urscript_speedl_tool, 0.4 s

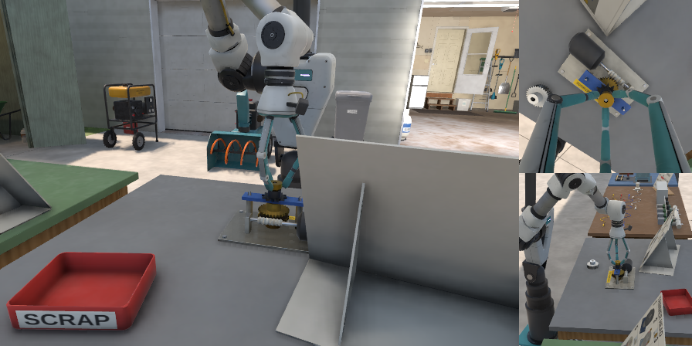R 41 231 648, 0 100 0, -100 0 3, 29, tips 0 -20 200, 19 11 199, -18 11 199. Base. Camera 340, 1 31 95, 100 -3 0

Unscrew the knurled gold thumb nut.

speedl(in_tool([0.001, 0.001, 0.000, -0.02, 0.00, -0.50]), a=5)
rq_move(239)
set_thumb([0.000, 0.025, -0.009])
set_index([-0.035, -0.019, -0.013])
set_middle([0.034, -0.020, -0.012])
set_base([0.000, 0.000, 0.000])
